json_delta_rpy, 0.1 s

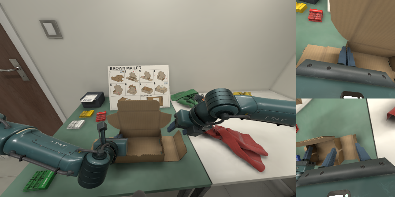R 386 -149 101, 37 27 -89, -3 -95 -30, 60. L 420 102 41, 84 -6 -54, -7 -100 0, 2. Base. Camera 118 -7 428, 85 -6 -52, -8 -100 0

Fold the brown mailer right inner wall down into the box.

{"right": {"position": {"x": -0.6, "y": -2.0, "z": -10.5}, "rotation": {"roll": 1.8, "pitch": 1.9, "yaw": 0.9}}, "left": {"grip": 0.00}}
